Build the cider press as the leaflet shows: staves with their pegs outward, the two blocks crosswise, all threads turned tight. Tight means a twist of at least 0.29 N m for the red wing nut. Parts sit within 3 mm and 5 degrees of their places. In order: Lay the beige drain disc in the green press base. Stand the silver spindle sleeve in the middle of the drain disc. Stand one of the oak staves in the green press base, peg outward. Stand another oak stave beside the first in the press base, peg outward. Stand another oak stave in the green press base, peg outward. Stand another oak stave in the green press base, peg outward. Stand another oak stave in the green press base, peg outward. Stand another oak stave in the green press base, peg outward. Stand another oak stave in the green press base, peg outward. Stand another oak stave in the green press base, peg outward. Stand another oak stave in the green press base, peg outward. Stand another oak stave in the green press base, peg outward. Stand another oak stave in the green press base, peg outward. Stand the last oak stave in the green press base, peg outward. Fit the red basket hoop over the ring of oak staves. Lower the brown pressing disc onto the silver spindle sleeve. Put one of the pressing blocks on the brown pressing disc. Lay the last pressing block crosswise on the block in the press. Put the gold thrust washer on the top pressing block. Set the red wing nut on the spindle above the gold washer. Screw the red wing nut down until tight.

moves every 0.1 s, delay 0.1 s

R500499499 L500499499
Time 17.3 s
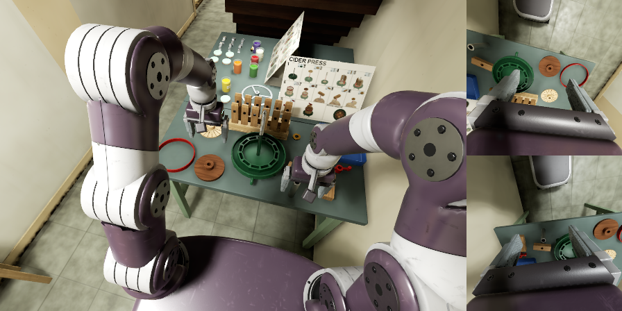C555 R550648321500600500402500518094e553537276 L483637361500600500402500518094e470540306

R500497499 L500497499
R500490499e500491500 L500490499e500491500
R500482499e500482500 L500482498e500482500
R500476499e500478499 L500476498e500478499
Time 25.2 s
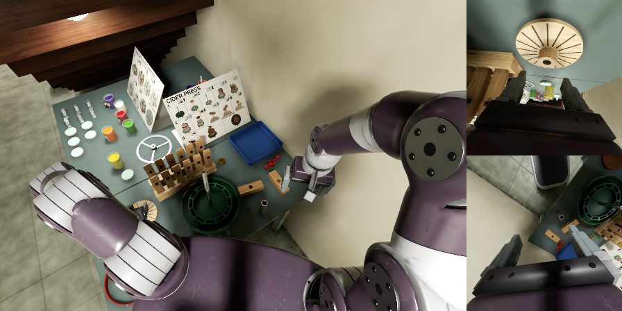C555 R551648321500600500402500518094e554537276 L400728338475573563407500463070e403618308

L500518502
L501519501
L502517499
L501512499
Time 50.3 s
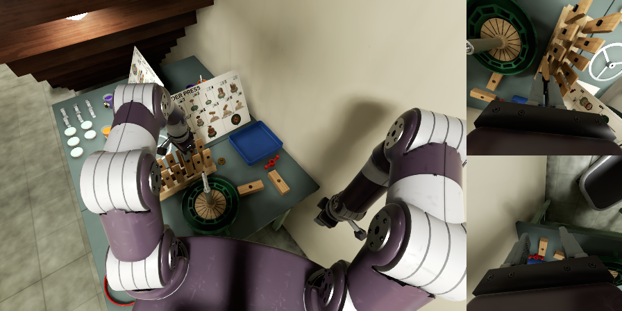C555 R585693319508597522433522429060e579568301 L456685375500600501424499565011e459575328

R524499493492504502500 L510488483499481500500
R520498495494504503500 L509490485499483499500
R520497494494503503500 L508490485499483499500
R519497495496502503500 L511491485500483500500
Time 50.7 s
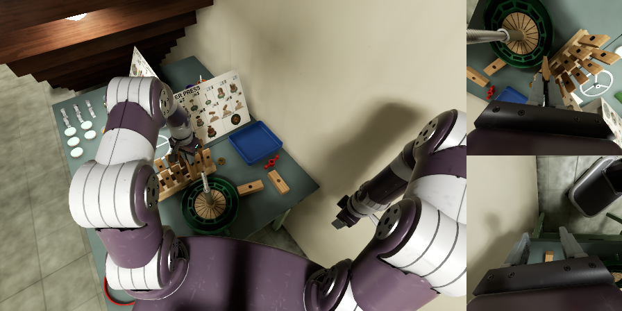C555 R598693316505600507427508433060e588568300 L461679367500600501407500537011e461568323

R515498496497502502500 L515492485500482500500
R510500495497501501500 L516492485500481500500
R507500496498501501500 L517493487499480499500
R504499498499501501500 L526499488499476499500
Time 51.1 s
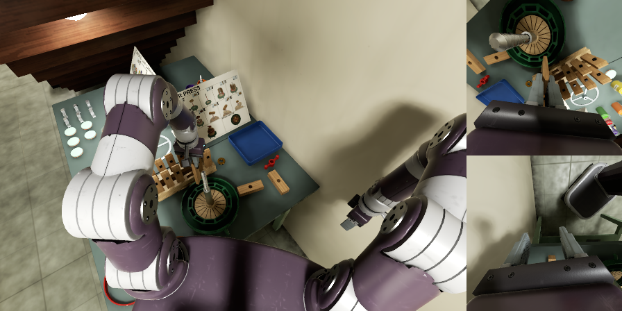C555 R604693314501600501425501434060e592568299 L467676361499600501400499510011e464564318

L537504489500471500500
L542508491500470500500
L541512492500472499500
L533516494500477498500
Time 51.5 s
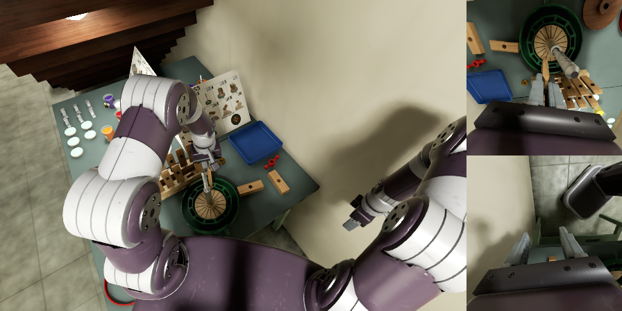C555 R605693314500600500424500435060e594568298 L482677356499600500405499469011e473564317

L523519496500483499500
L512518497500491499500
L503513498501497499500
L499507499
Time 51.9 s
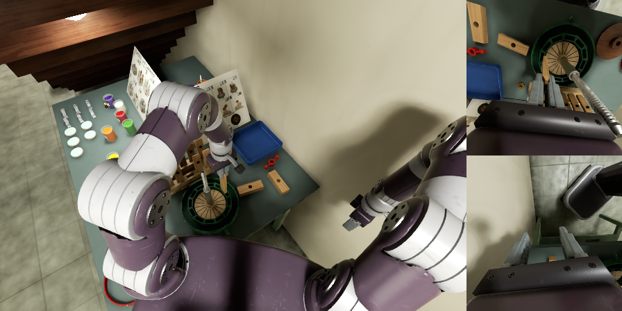C555 R605693314500600500424500435060e593568298 L493685355500600500416499446011e480570319

hold
hold
hold
hold
hold
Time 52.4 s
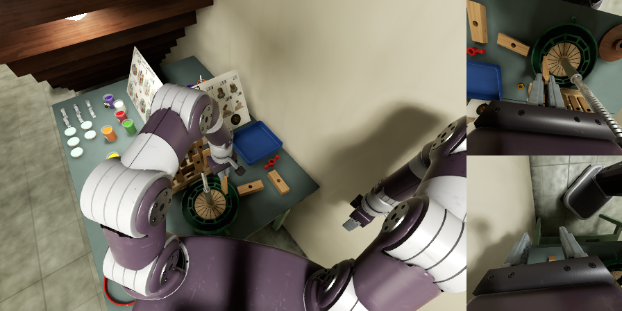C555 R605693314500600500424500435060e593568298 L493687355500600500417500445011e480571320

R498500499 L498499500
hold
R498499499
hold
hold
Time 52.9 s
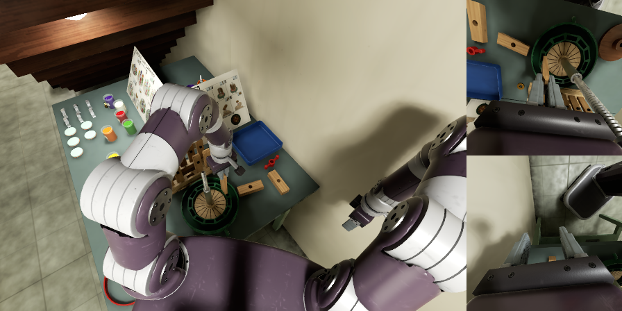C555 R605693314500600500424500435060e593568298 L493687355500600500416500445011e480571320

L501501499
L503504499
L504508499
L503512499
L501515499501500500500
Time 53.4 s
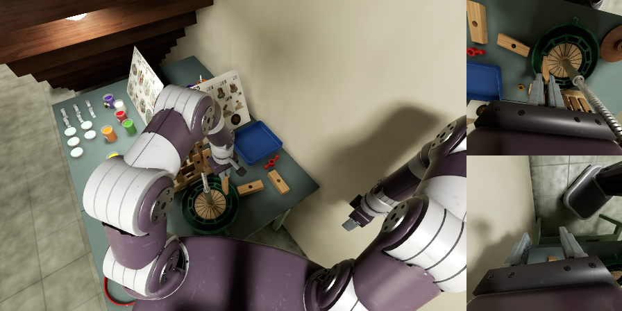C555 R605693314500600500424500435060e593568298 L494689355500600500417500445011e481573321

L500516499
L499514499
L499510499
L499505499
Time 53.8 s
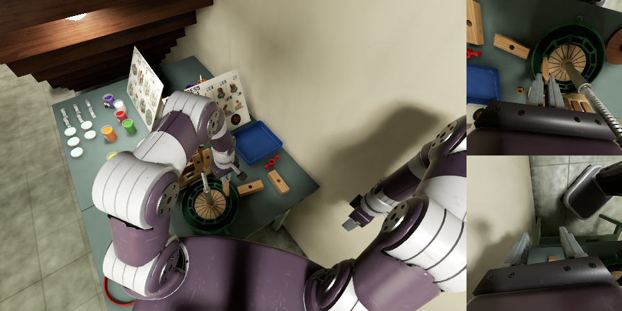C555 R605693314500600500424500435060e593568298 L495696355500600501417500445011e482578323

hold
hold
L499499499
hold
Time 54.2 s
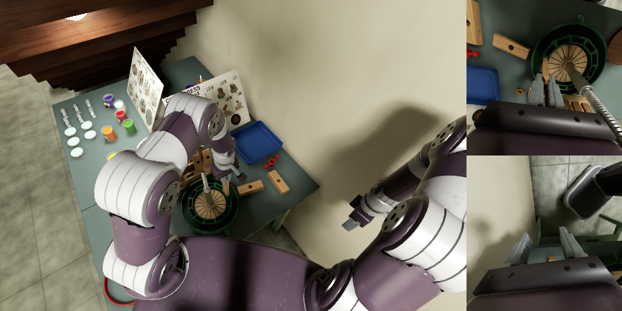C555 R605693314500600500424500435060e593568299 L495697355500600501417500445011e483579324

hold
hold
L499499499500500500517
hold
hold
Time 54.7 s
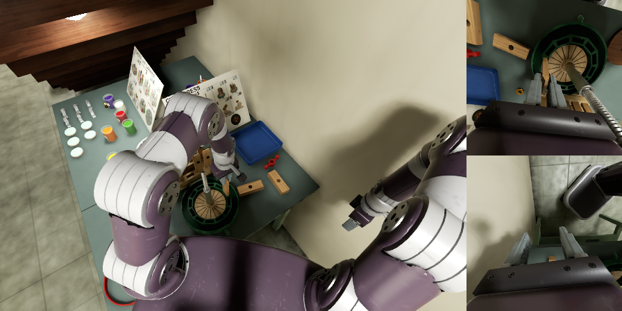C555 R605693314500600500424500435060e593568298 L495697355500600501417500445028e483579323

hold
L499497500
L499492500
L499482499
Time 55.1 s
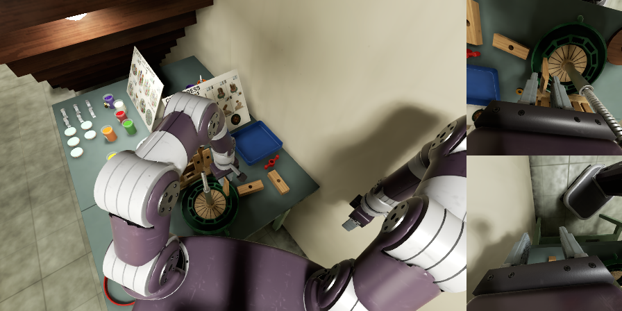C555 R605693314500600500424500435060e593568298 L495697355500600501417500445028e482578323

L499468498
L498459500500502500500
L495460503499506500500
L490470509499512500500
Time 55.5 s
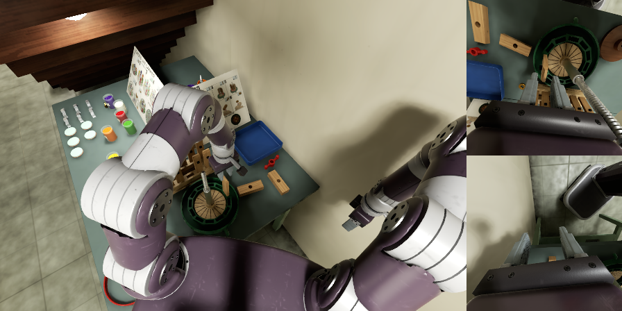C555 R605693314500600500424500435060e593568298 L495684355500600502416501446028e480569318

L483488516499521500500
L477504522499529501506
L472514527500534501500
L470520528500537500500
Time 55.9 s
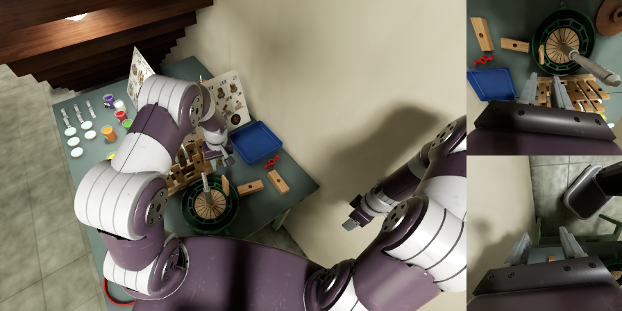C555 R605693314500600500424500435060e593568299 L488678362500600500404500474034e476567320

L470521528500539500500
L470521528501540500500
L470521528501540500500
L471521527501539500500
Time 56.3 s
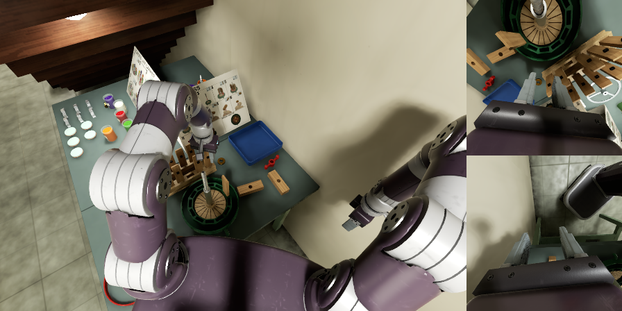C555 R605693314500600500424500435060e593568298 L475687375501600500405501531034e469577330

L473519525501537500500
L477516522501532501500
L484511515502522501500
L491506508501512500500
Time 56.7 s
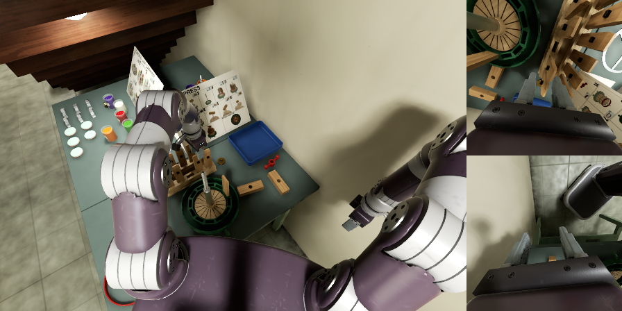C555 R605693314500600500424500435060e593568298 L464695386500600499436501577034e463589337

L496501502501505500500
L499499500
hold
hold
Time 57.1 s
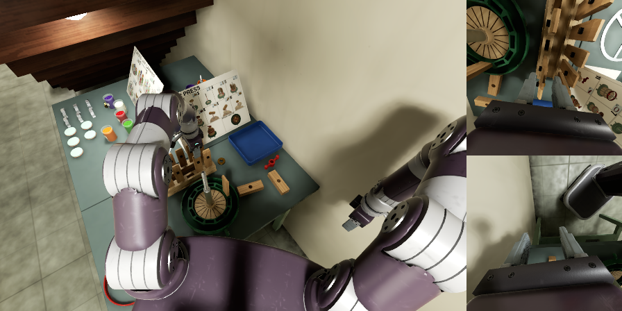C555 R605693314500600500424500435060e593568298 L462697388500600500445500583034e461591339

hold
L500504499
L500510499
L500516499
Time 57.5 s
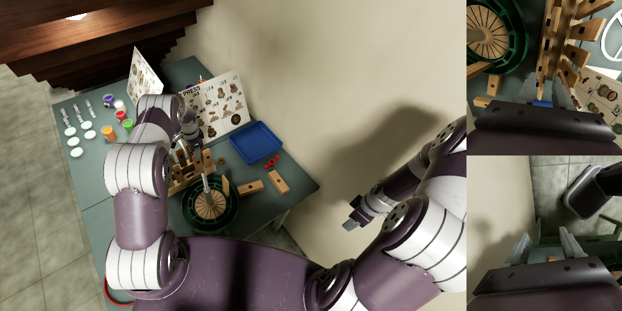C555 R605693314500600500424500435060e593568298 L462698388500600500445500583034e461592339

L500520499
L500517499
L499511499501500500466
L499505499
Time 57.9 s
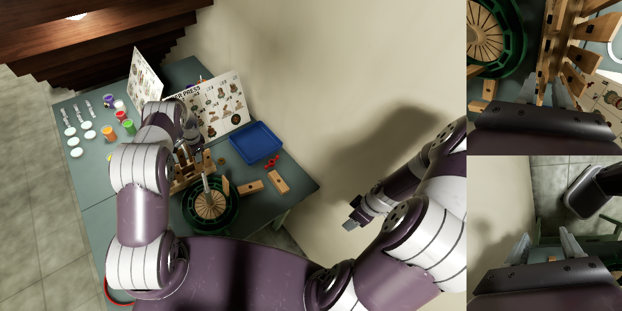C555 R605693314500600500424500435060e593568298 L462706388500600500445500583034e461598340

hold
hold
L500498499
L500494499
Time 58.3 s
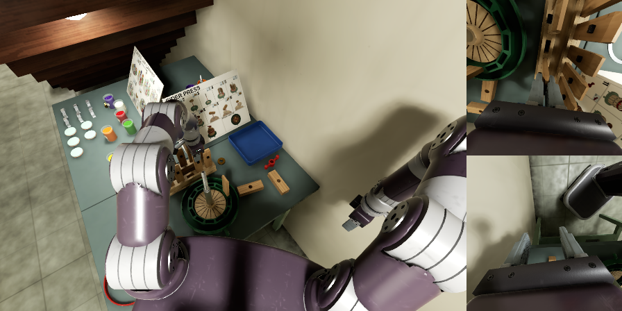C555 R605693314500600500424500435060e593568298 L462707388500600501445500583011e461599341

L500488499
L500478499
L499469498500499500500
L500468494499493500500
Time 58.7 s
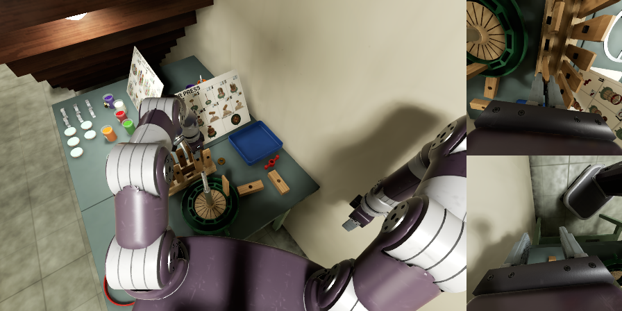C555 R605693314500600500424500435060e593568298 L462700388500600501445499583011e462594339

L500471489499484500500
L500478482499473500500
L500485476500463500500
L502491473500458500500
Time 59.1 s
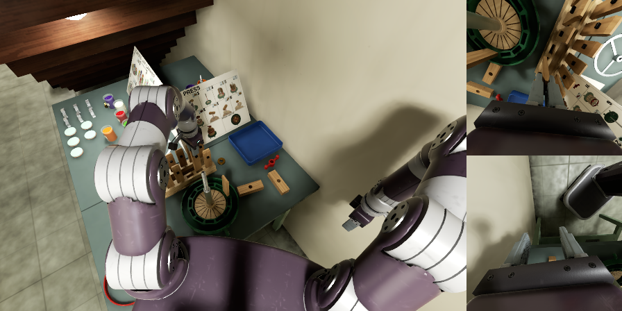C555 R605693314500600500424500435060e593568298 L462689382500600501422499562011e462583335

L506492473499456500500
L512492477499457499500
L517492482500458499500
L522493487500460500500
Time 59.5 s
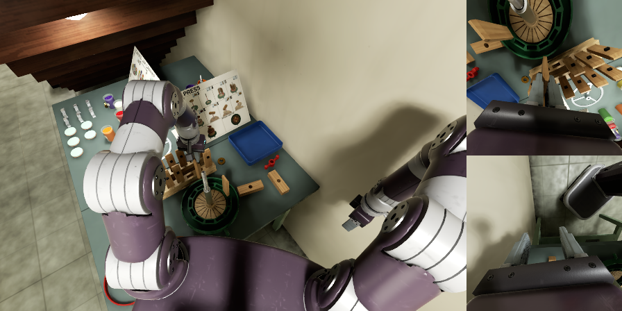C555 R605693314500600500424500435060e593568298 L466686372500600501400500501011e463575329

L526492490499461500500
L528491490500461499500
L527492490500462499500
L525494490500464499500
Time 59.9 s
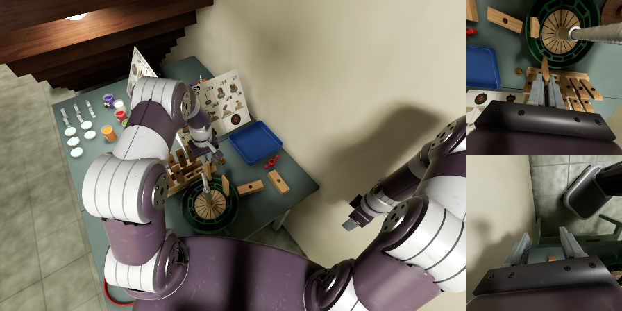C555 R605693314500600500424500435060e593568298 L478683368499600501417500444011e470571326

L524497491500466499500
L519504493500473499500
L512510495500481500500
L506512497500490500500
